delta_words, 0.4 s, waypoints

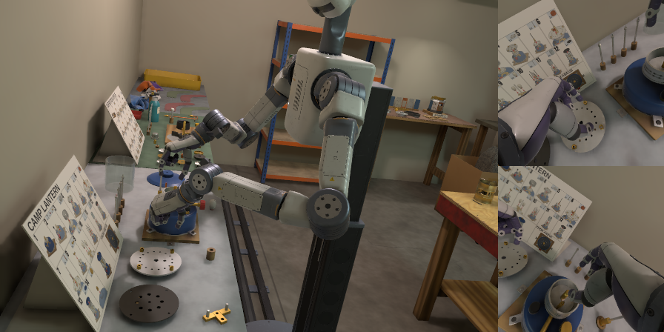R -173 524 1309, -13 96 -24, -93 -20 -29, 32, tips 15 14 124, 15 79 125, 6 44 74, -10 40 66, -22 39 60. L -147 596 1113, 1 96 29, 100 0 -5, 31, tips 15 -15 124, 15 -78 125, 6 -44 74, -10 -40 66, -21 -39 59. Base. Camera 1538, 5 33 94, 99 -15 0

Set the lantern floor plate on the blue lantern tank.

R left 8 down 94 near 118 tipnear 5 cw 2 tipright 10 close 1t500500500i500500500m500500499r500500500l501500500 L right 5 down 61 near 106 tipaway 3 ccw 16 open 1t500501500i500499500m500500500r500500500l500500500 B500500500
